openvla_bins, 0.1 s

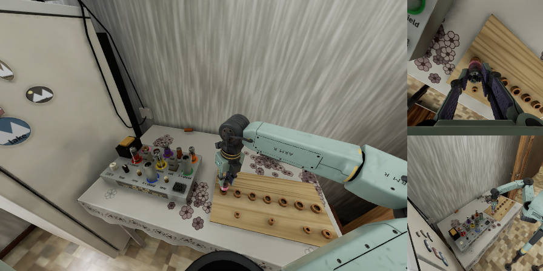R 87 176 535, 0 79 61, 91 -25 32, 27. Base. Head 20 38. Camera 566, 0 -79 -62

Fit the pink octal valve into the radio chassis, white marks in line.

128 121 123 128 128 128 36 128 128 128 128 128
